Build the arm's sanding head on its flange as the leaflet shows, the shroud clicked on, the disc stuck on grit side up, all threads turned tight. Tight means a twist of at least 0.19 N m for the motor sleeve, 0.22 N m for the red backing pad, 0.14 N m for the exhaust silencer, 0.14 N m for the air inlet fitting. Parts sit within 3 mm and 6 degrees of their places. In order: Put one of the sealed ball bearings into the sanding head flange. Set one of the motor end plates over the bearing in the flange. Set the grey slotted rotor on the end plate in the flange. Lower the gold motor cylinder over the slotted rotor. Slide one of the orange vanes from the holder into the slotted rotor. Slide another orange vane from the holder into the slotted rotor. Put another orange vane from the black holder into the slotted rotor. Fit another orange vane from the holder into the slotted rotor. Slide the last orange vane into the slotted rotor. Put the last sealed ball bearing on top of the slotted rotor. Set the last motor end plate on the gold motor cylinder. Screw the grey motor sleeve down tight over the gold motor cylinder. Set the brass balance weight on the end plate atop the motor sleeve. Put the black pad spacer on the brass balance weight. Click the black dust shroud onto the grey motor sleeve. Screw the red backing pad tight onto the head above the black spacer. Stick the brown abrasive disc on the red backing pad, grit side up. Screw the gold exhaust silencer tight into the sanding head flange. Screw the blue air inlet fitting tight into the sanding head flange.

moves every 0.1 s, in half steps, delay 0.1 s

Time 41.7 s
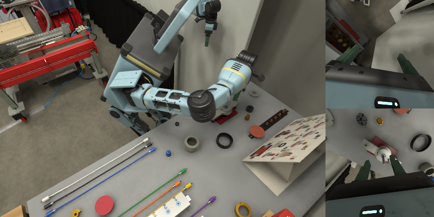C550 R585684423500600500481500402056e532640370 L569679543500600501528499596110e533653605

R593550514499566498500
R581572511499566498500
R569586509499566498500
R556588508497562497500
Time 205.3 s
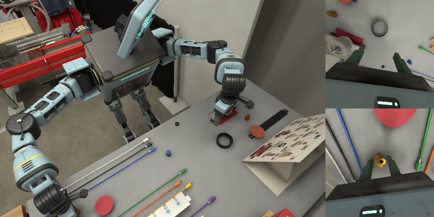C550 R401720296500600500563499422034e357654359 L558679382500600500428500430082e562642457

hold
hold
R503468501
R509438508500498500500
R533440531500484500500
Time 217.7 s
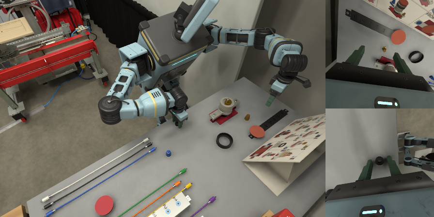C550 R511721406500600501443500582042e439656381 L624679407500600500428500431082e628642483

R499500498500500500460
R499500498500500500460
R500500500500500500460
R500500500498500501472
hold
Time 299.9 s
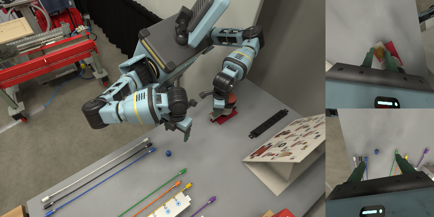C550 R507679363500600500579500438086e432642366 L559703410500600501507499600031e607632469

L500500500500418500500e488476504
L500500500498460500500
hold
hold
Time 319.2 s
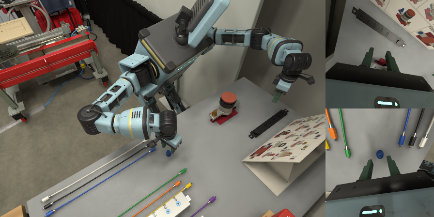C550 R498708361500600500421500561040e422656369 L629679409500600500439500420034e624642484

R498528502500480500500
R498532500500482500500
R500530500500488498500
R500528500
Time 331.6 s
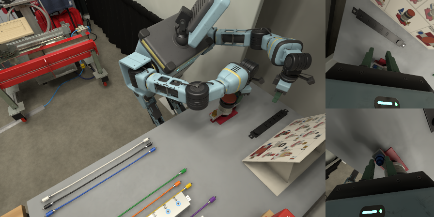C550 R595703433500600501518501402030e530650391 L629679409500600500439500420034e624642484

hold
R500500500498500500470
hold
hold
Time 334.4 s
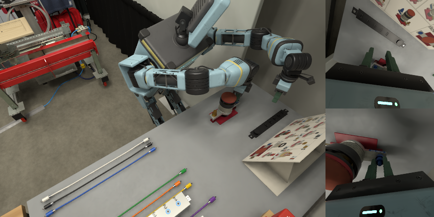C550 R596704433500600500565499576018e529633396 L629679409500600500439500420034e624642484

R498500500500610500500
R498500500500610500500
R498498502500608500500
R498498502500608500500
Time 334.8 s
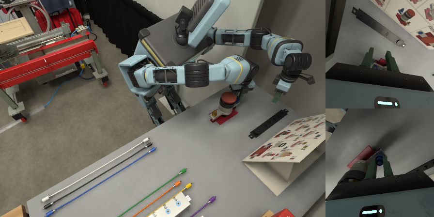C550 R595704433500600500600500502018e528628400 L629679409500600500439500420034e624642484

R498498502500604500500
R500498502500598500500
R500498500500566500500
L500500500
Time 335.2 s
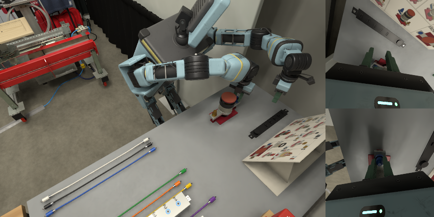C550 R595704433500600500572500430018e528623404 L629679409500600500439500420034e624642484

R500498500500504500500
hold
R500498500500500500512
hold
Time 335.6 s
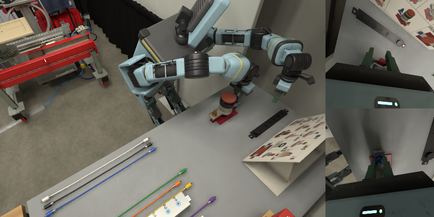C550 R595704433500600500563500423018e528622405 L629679409500600500439500420034e624642484

hold
hold
R500500500500498500500
R500502500500462500500
R500502500500418500500
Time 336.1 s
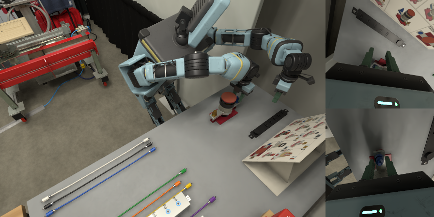C550 R595703433500600500564500423030e528622405 L629679409500600500439500420034e624642484

R500500500500396500500
R500500500500394500500
R500502500500392500500
R500500500500390500500
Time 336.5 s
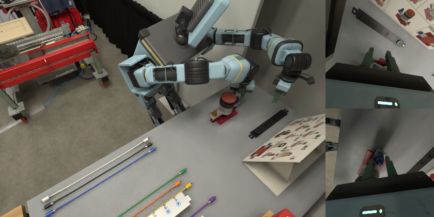C550 R595704433500600500599500484030e528627400 L629679409500600500439500420034e624642484

R500500500500390500500
R500500500500392500500
R500500500500392500500
R500500500500390500500
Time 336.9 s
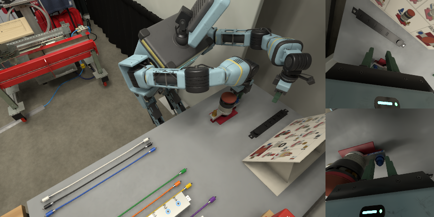C550 R595704433500600501578500562030e529633396 L629679409500600500439500420034e624642484

R500502500500390500500
R500502500500390500500
R500500500500392500500e501516494
R500500500500390500500
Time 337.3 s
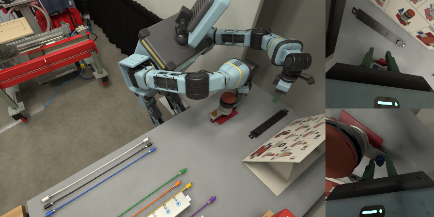C550 R595704433500600500506500600030e529638394 L629679409500600500439500420034e624642484

R500500500500392500500
R500500500500390500500
R500500500500390500500e499508496
R500500500500392500500
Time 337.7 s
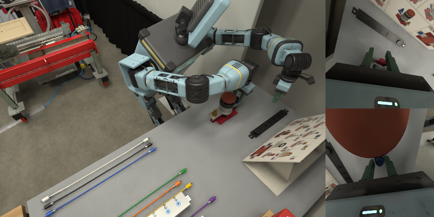C550 R595704433500600500438500578030e529642393 L629679409500600500439500420034e624642484

R500502500500392500500
R500502500500392500500
R500500500500392500500
R500500500500392500500
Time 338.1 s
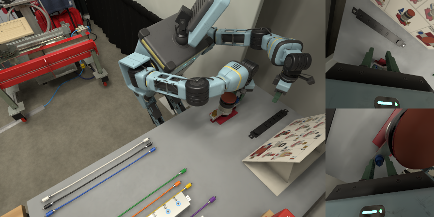C550 R595704433501600501400501496030e529645392 L629679409500600500439500420034e624642484

R500500500500392500500
R500500500500392500500
R500500500500390500500
R500500500498390500500
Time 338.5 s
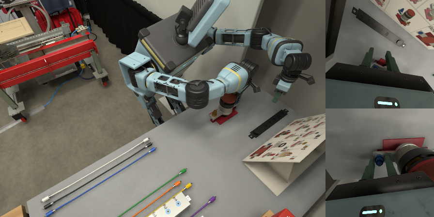C550 R595704433501600501436501423030e530648391 L629679409500600500439500420034e624642484

R500500500498392500500e502502502
R500500500500396500500
R500500500500428502500
R500500500500472500500
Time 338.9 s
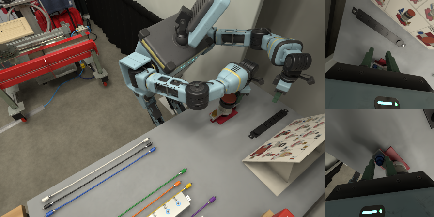C550 R595704433501600501513500401030e530650391 L629679409500600500439500420034e624642484

R500500500500496500500
R500500500500500500470
hold
hold
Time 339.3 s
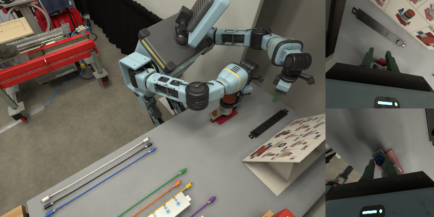C550 R595704433500600501526501403030e530650391 L629679409500600500439500420034e624642484

hold
R500500500500504500500
R500500500500538500500
R500500500500582500500
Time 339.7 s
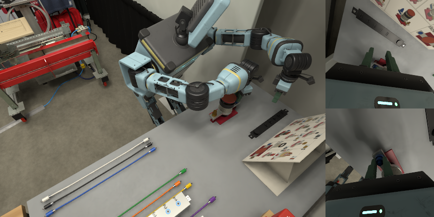C550 R595704433500600501525501403018e530650391 L629679409500600500439500420034e624642484

R500500500500604500500
R500500500500610500500
R500500500500610500500e498484502 Le500500500
R500500500500608500500
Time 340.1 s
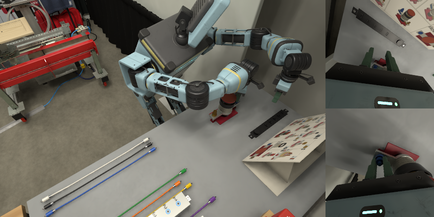C550 R595704433500600501464501407018e530649391 L629679409500600500439500420034e624642484

R500500500500608500500
R500500498500610500500
R498500498500610500500
R498500498500608500500e499480504
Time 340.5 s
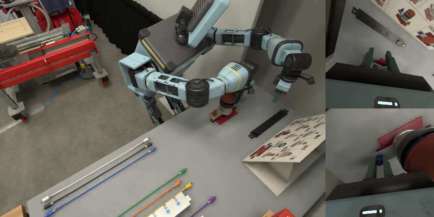C550 R595704433500600501403500474018e530646392 L629679409500600500439500420034e624642484

R498500498500610500500
R498500498500610500500
R498500498500610500500
R498500498500608500500
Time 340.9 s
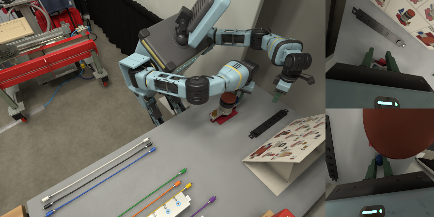C550 R596704433500600501411500545018e529643393 L629679409500600500439500420034e624642484

R498500498500608500500
R498500498500610500500
R498500498500610502500e500476510
R498500498500608502500
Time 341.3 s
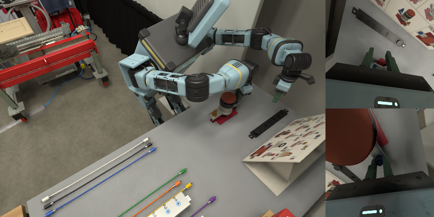C550 R596704433501600501474499596018e529640393 L629679409500600500439500420034e624642484

R498500500500608500500
R496500501500610500500
R496500501500610502500
R498500500500610500500
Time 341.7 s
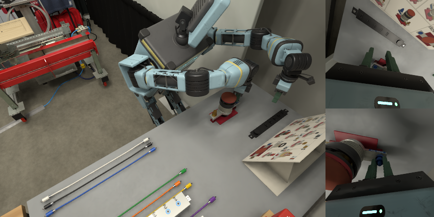C550 R596704433501600500563499578018e529635396 L629679409500600500439500420034e624642484

R498500500500608500500
R498500500500608500500
R498498500500610500500e497470519
R498498500502610500500
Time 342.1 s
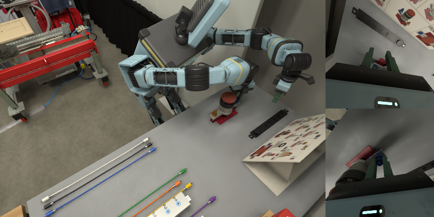C550 R595704433500600500599500516018e528630398 L629679409500600500439500420034e624642484

R498498502502610500500
R498498502500606500500
R500498502500572500500
R500498500500526500500
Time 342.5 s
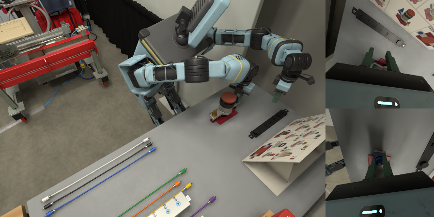C550 R595704433500600501571500430018e528624403 L629679409500600500439500420034e624642484

hold
R500498500500500500500
R500498500500500500517
hold
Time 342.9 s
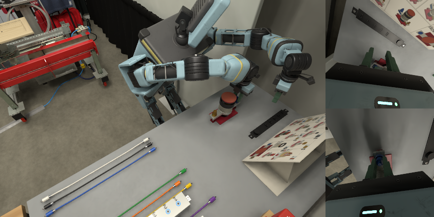C550 R595704433500600501563500422018e528624403 L629679409500600500439500420034e624642484

hold
R500500500
R500500500500498500500
R500500500500462500500
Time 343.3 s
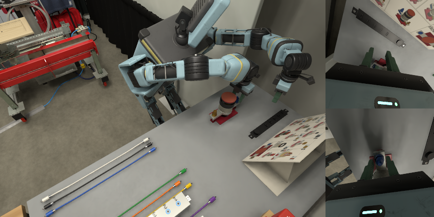C550 R595704433500600501563500422035e528624403 L629679409500600500439500420034e624642484

R500502500500418500500
R500502500500396500500
R500500500500392500500
R500500500498392500500
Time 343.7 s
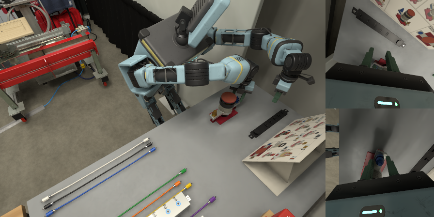C550 R595704433500600501593500463035e528627400 L629679409500600500439500420034e624642484

R500500500498392500500
R500502500500390500500e500518488
R500502500500390500500
R498500500500390500500
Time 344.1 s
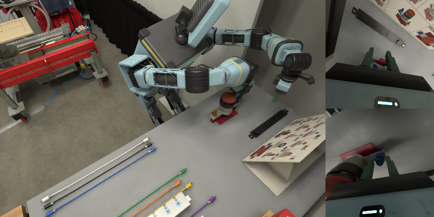C550 R595704433500600500590500544035e529632397 L629679409500600500439500420034e624642484

R500500500500392500500
R500500500500392500500
R500500500500392500500
R500500500500392500500
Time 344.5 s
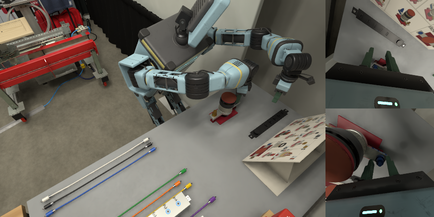C550 R595704433500600500517500599035e529637394 L629679409500600500439500420034e624642484

R500500500500390500500
R500502500500390500500e501514496
R500500500500392500500
R500502500500416500500
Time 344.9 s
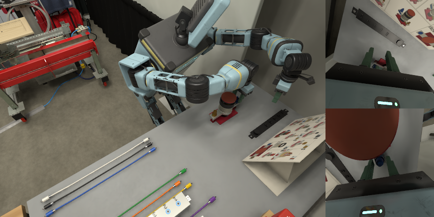C550 R595704433500600500438500579035e529641393 L629679409500600500439500420034e624642484

R500506500500446500500
R500508500500462500500
R500508500500466500500
R500506500500476500500
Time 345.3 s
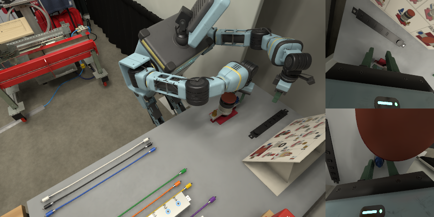C550 R595705433500600500411500546035e529644392 L629679409500600500439500420034e624642484

hold
hold
R500500500500500500465
hold
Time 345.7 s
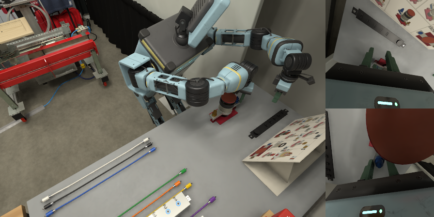C550 R595706433500600500408500540035e529645392 L629679409500600500439500420034e624642484

hold
hold
R498500500500504500500
R498500500500532500500
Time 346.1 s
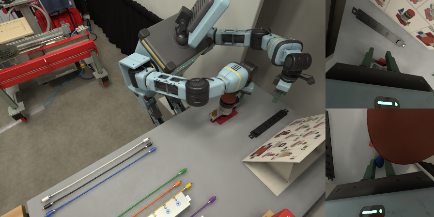C550 R595706433501600500408500540025e529645392 L629679409500600500439500420034e624642484

R498500500500566502500
R498500500500584502500e501482508
R498500500500588500500
R498500500500588500500
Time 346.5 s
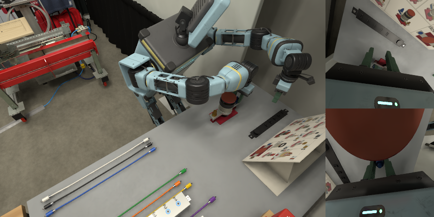C550 R595706433500600500432500573025e529643393 L629679409500600500439500420034e624642484

R498500500500588500500
R500500500500588500500
R500500500500588500500
R500500500500588500500
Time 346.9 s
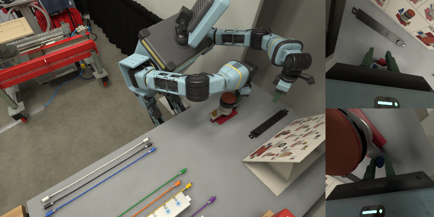C550 R595706433500600500502500600025e529640393 L629679409500600500439500420034e624642484

R500500500500588500500
R500500500500560500500
R500498500500526500500
hold
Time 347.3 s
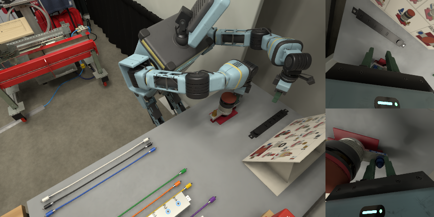C550 R595706433500600500550500587026e529638395 L629679409500600500439500420034e624642484

hold
hold
hold
R500498498
hold
hold
R500498498500502500510
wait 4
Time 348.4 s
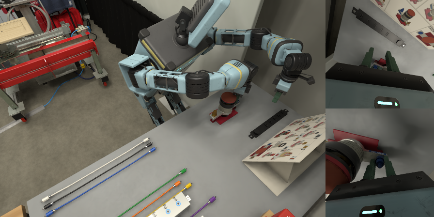C550 R595706433500600500551500586026e529638395 L629679409500600500439500420034e624642484

R500498500
R500488502
R500460502
R498434502e489462508
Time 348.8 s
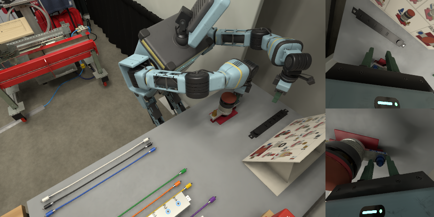C550 R595703433500600500551500586036e529637395 L629679409500600500439500420034e624642484

R491416505
R482408513500500500540
R472412518500500500540
R469424519500500500540
